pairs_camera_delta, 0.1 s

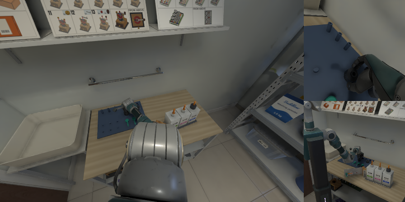R -240 101 942, 1 71 71, -53 -60 61, 49, tips 15 15 124, 24 78 125, 6 78 125, -10 40 66, -21 39 60. Base. Head -84 45. Camera 779, 0 -70 -71

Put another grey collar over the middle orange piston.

position x=+0 y=+5 z=+5 rotation rx=+0.1 ry=+0.0 rz=+0.1 grip=-8 thumb thumb_x=+0 thumb_y=+4 thumb_z=+0 index index_x=+0 index_y=-5 index_z=+0 middle middle_x=+0 middle_y=-5 middle_z=+0 ring ring_x=+0 ring_y=+0 ring_z=+0 little little_x=+1 little_y=+0 little_z=-1 | base forward=+0 left=+0 turn_left=+0.0
